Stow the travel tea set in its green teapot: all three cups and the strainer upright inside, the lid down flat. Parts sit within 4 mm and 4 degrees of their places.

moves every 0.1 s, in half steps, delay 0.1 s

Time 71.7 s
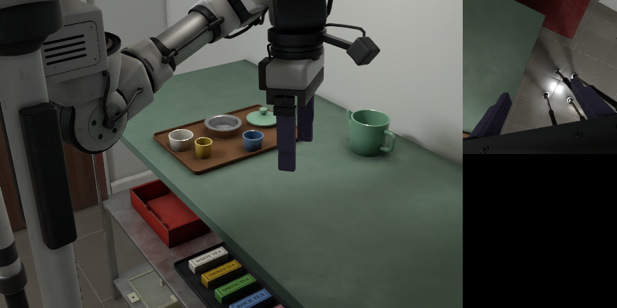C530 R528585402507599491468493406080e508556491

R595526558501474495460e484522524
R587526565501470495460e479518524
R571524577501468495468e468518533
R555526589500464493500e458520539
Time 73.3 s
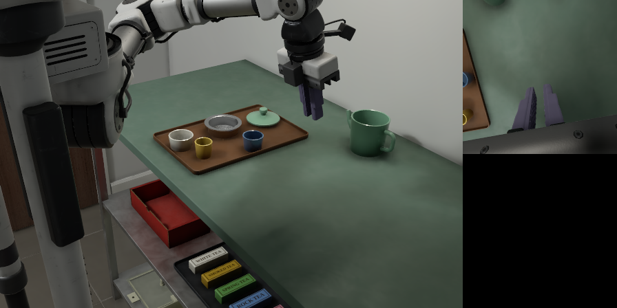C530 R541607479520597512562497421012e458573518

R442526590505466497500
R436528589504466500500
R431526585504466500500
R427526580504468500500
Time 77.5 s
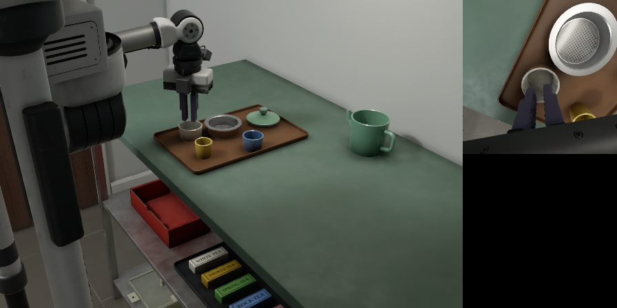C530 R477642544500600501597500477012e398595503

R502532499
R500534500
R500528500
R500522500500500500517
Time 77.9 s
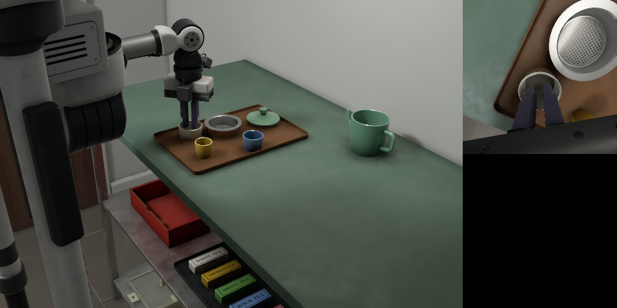C530 R477648544500600501597500477012e398598502

hold
hold
R500500500
hold
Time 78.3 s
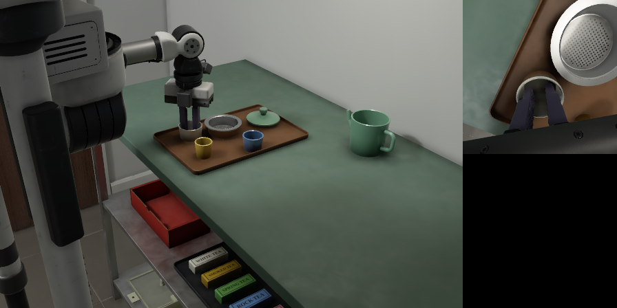C530 R477651544500600500597500477025e398599502

hold
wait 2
R500484500
R500468500
R506448499
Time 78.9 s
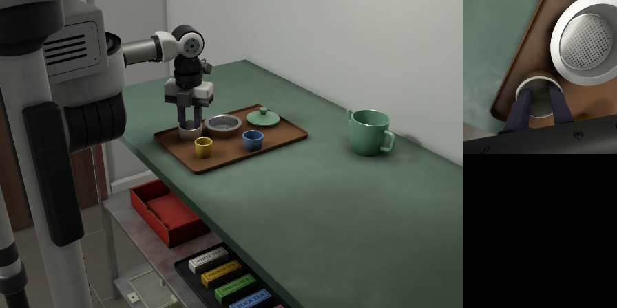C530 R477650544500600500597500477027e398599502

R511440498
R513450499
R513468499
R509484499
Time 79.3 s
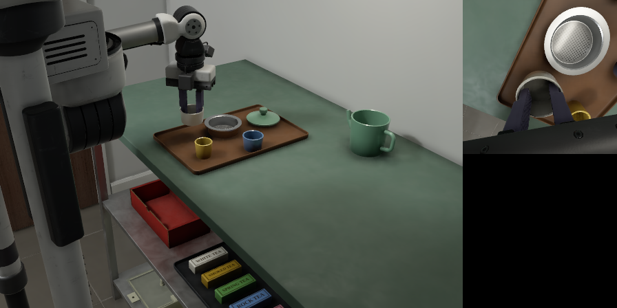C530 R479639544500600501597500477027e399593504

hold
R500500500
hold
R503498501
R515490498500502500500
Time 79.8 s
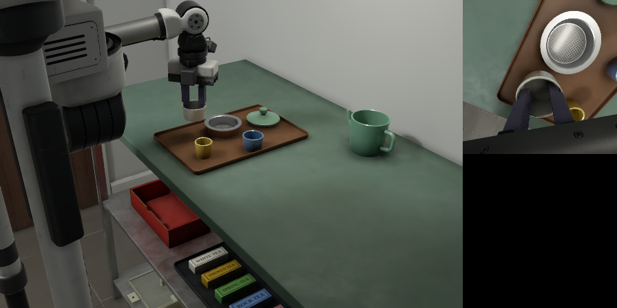C530 R480637544500600501597500477027e400592505

R532480495500504500500
R556468493500508500500e538458524
R577458492500512500500e557446534
R592454490500516500500
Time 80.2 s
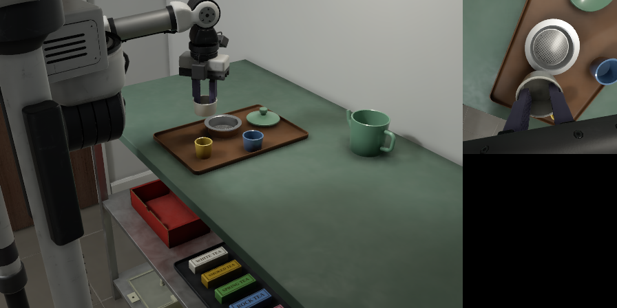C530 R489632543500600501596500473027e405588508

R600458488500520500500
R602464488500522500500
R604474487500522500500
R607482488500524500500
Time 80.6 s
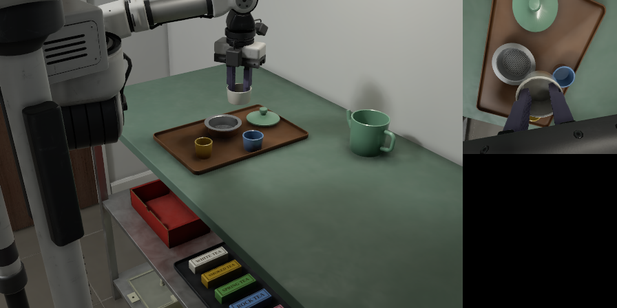C530 R510623540500600500591500459027e423580515

R608488487500526500500
R608494487502526499500
R608496487502524499500
R607498488500524500500
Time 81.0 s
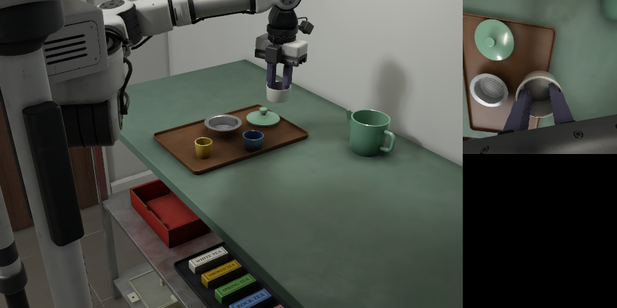C530 R534621538500600500582501443027e444577519

R607500488500524500500
R608502487501522497500
R608502487501522497500
R607502488502520499500
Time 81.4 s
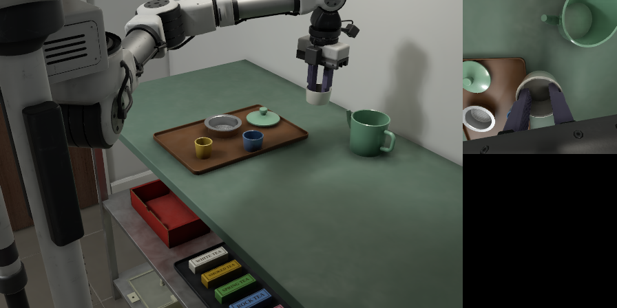C530 R557621535500600500571500430027e467576517

R607504488502516499500
R601512489502514499500
R588520492502512499500
R560524495
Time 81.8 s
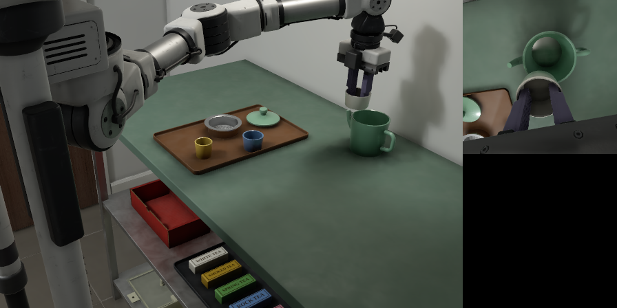C530 R579623532500600500562500421027e491575508

R536524498502502499500
R514514501
hold
R499500503500500500500
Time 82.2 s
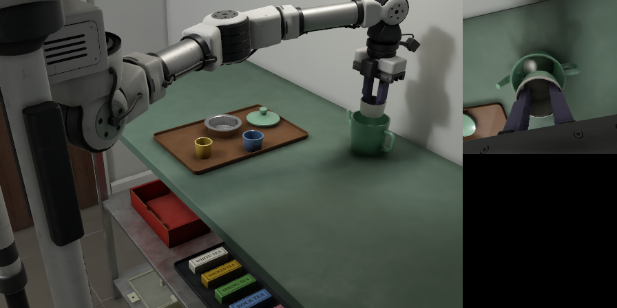C530 R586627532500600500560500420027e501577502

hold
hold
R499514503
R501532506
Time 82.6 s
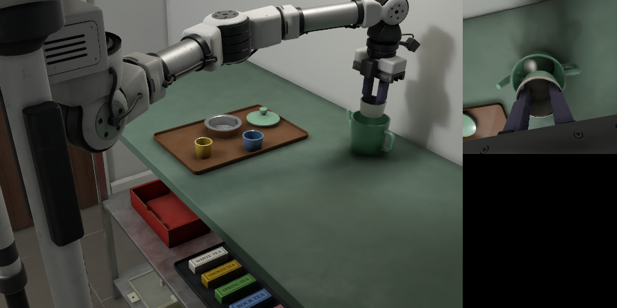C530 R586627532500600500560500420027e501577502

R501554506
R501568502
R499572498
R500564500
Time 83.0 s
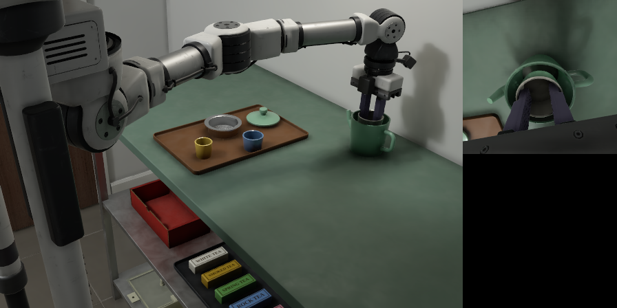C530 R586639533500600500560500420027e502582502

R500550500
R500536500
R500526500
R500516500
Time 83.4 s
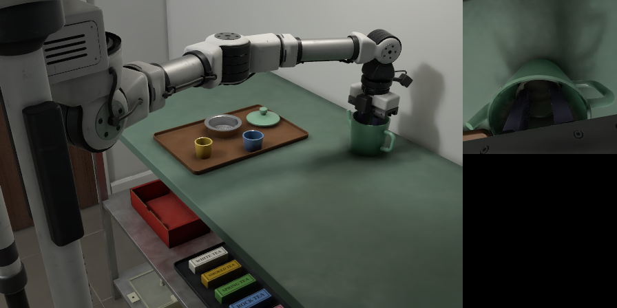C530 R586648533500600500560500420027e501588502

R500508500
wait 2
R500502500500500500490
R500502500500500500490
R500502500500500500490
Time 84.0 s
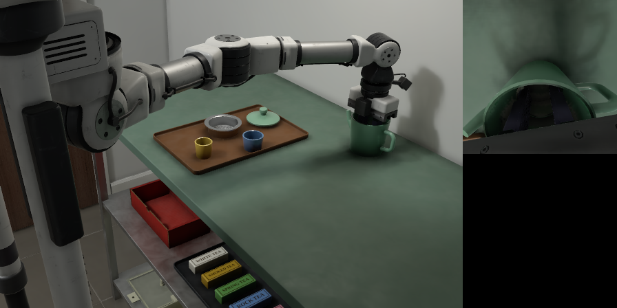C530 R586651533500600500560500420027e501589502

hold
R500502500500500500496
hold
hold
hold
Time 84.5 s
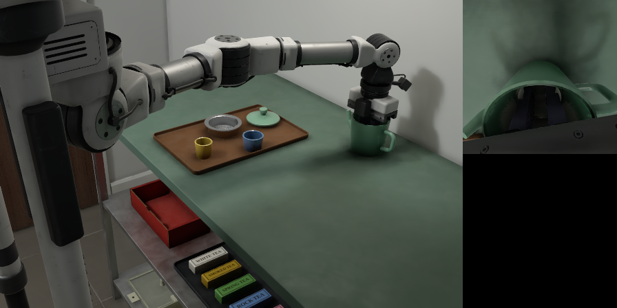C530 R586651533500600500560500420017e501589502

hold
hold
hold
R500482500
R500462500
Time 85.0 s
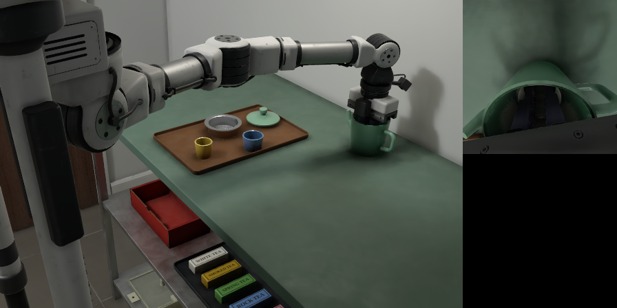C530 R586651533500600500560500420014e501589502

R500436500
R500418500
R498404501502500499500
R494406501504498495500
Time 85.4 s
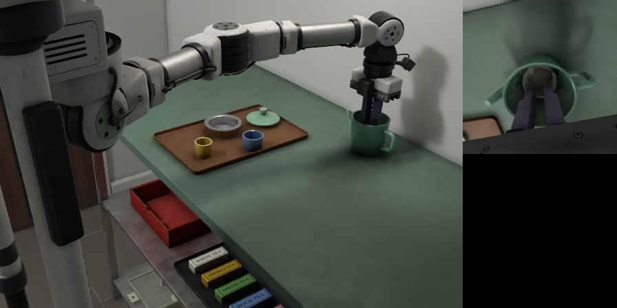C530 R586636533501600500560500420014e501583502

R469434502509496488500
R441466502511494484500e389494561
R420484503515492482486e369506561
R410492502516490479500
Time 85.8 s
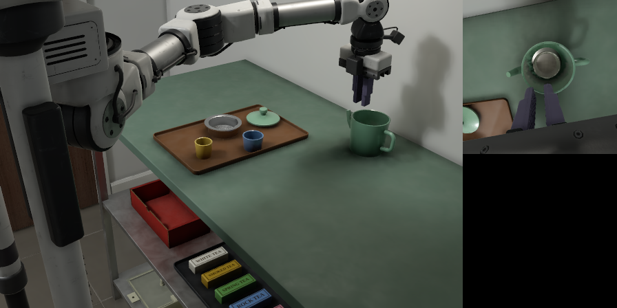C530 R578624533509599508563500422014e488577510

R403498501514488480500
R399500502511488484500
R398504500507488491500
R396510496500486500500
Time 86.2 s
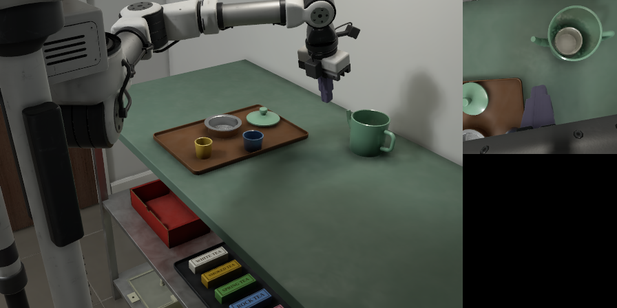C530 R557623533521596520569500428000e458578518

R394514497494486506500
R393518496487486510500
R395524495483486515500
R396532494478484518500
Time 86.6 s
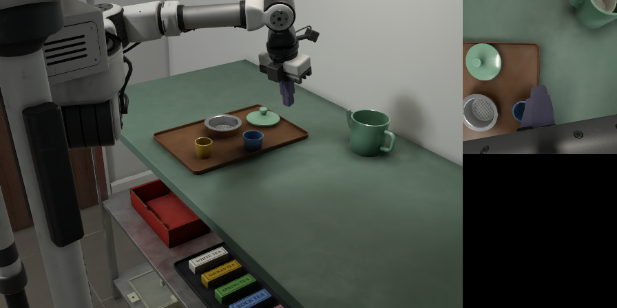C530 R534626532515597517576500436000e438579518

R413546493478486518500
R436562494480488517500
R462564495484492512500
R483550498491494508500
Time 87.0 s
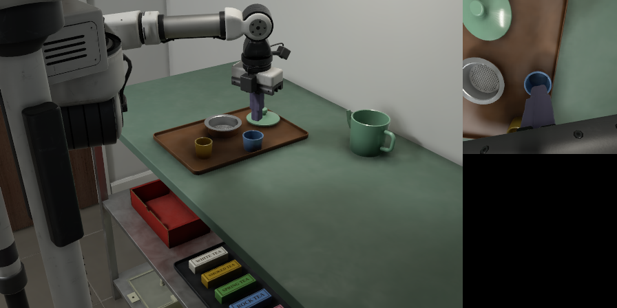C530 R518637531502600503582500443000e428583517

R495530499
R500512500498500501500
hold
hold
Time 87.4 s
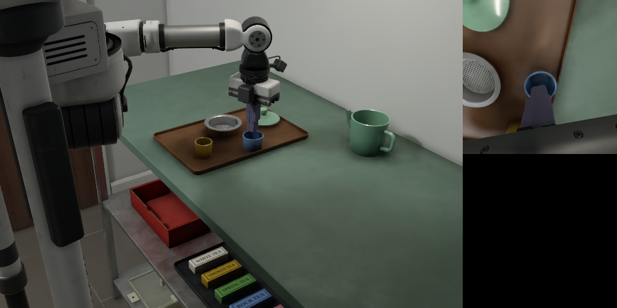C530 R516642531500600500583500445000e427586517

hold
R502508499
R501518497
R501528497e502524499
R500534500e502524499
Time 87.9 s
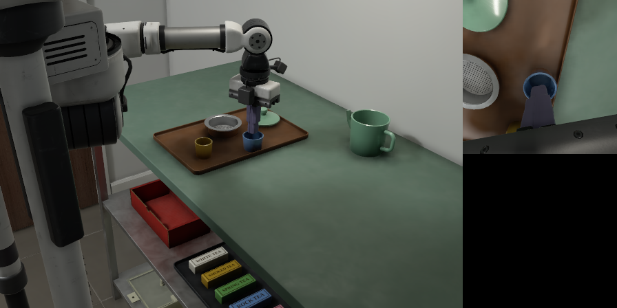C530 R516644531500600500583500445000e428587517

R500530500
R500522500500500500520
R500510500
hold
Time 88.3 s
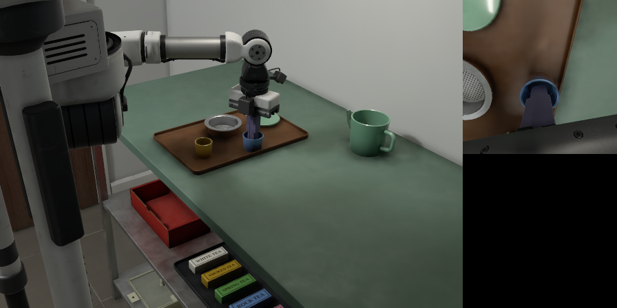C530 R516650531500600500583500445000e428591516

hold
hold
hold
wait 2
R500484500
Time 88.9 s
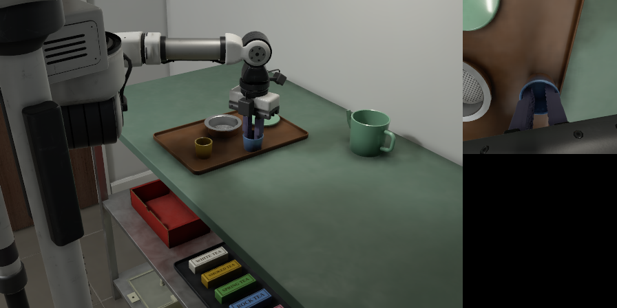C530 R516650531500600500583500445018e428591516

R500468500
R505450501
R512440500
R514448501
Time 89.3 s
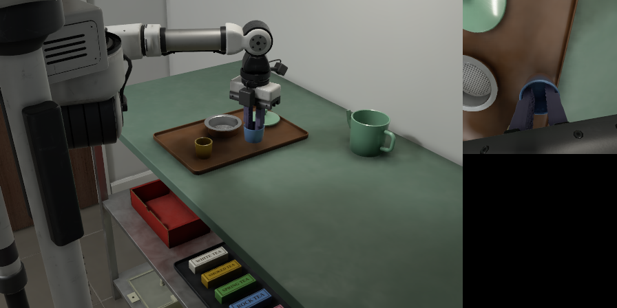C530 R517643531500600500583500445018e428588517

R512468500
R508484502
R504496500
hold
